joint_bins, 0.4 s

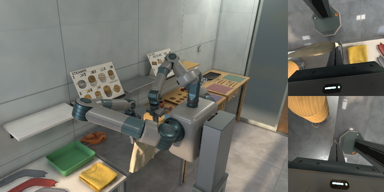R joints 123 19 -118 138 105 -65 16, 374 -103 259, 0 -15 -99, -100 0 0, 2. L joints 113 36 -109 137 -73 73 -86, 375 144 258, -14 0 -99, 0 100 0, 2. Torso joints 763. Base. Camera -455 1052 1126, 58 -71 -40, -77 -64 1

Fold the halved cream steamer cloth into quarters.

106 118 111 130 92 137 150 1 108 123 113 130 95 118 139 0 128 128 128 128
